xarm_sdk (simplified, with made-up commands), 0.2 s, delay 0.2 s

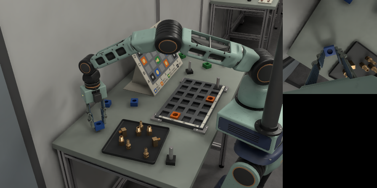R 567 359 54, 0 -1 -100, -32 -95 1, 41. Base. Camera -341 1027 871, 59 -62 -53, -74 -67 -4
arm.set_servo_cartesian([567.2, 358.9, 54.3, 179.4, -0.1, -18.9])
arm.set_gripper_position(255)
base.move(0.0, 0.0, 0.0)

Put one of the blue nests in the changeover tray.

arm.set_servo_cartesian([535.5, 256.5, 76.2, 179.4, 0.3, -11.2])
arm.set_gripper_position(187)
base.move(-0.1, 0.1, 0.0)
